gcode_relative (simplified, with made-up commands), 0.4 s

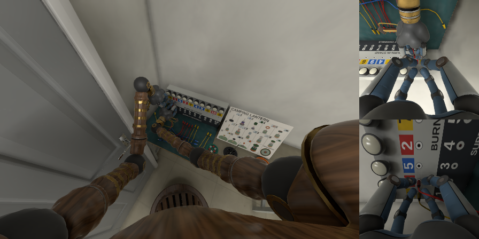R 836 -91 159, 81 -59 0, 42 57 -71, 26, tips 0 -23 179, 23 0 179, 0 23 179, -23 0 179. L 755 2 300, 40 -30 -87, -7 93 -36, 19, tips 0 19 179, 19 0 179, 0 -20 179, -19 0 178. Base. Head -10 54. Camera 109 -13 946, 57 -11 -81, -18 -98 0

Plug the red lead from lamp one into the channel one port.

T1 G91 G1 X-8.2 Y6.3 Z2.9 A0.0 B0.0 C0.0 S26.3
T2 G91 G1 X0.0 Y0.0 Z0.0 A0.0 B0.0 C0.0 S19.0
